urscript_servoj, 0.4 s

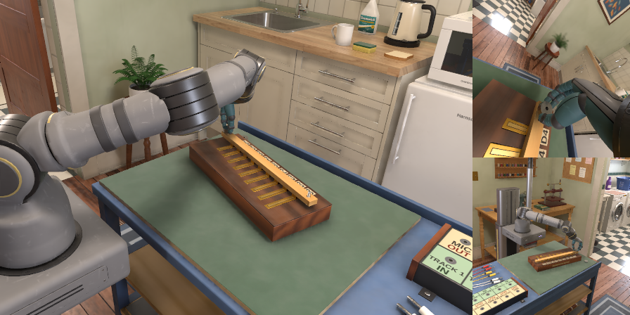R joints 40 71 76 76 -48 50 -36, 593 97 94, 0 -2 -100, 51 86 -1, 19, tips 13 22 104, 20 55 105, 6 54 105. Torso joints 568. Base. Camera -71 -576 540, 63 60 -49, 71 -70 5
servoj([0.6994, 1.2379, 1.3216, 1.3301, -0.8302, 0.8746, -0.6348])
rq_move(194)
set_thumb([0.013, 0.022, 0.104])
set_index([0.020, 0.055, 0.105])
set_middle([0.006, 0.054, 0.105])
set_torso([0.568])
set_base([0.000, 0.000, 0.0000])

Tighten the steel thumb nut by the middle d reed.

servoj([0.3286, 0.6680, 0.6699, 1.6647, -1.1136, 0.4758, 0.9612])
rq_move(242)
set_thumb([0.015, 0.038, 0.100])
set_index([0.019, 0.051, 0.103])
set_middle([0.005, 0.047, 0.103])
set_base([0.000, 0.000, -0.0002])
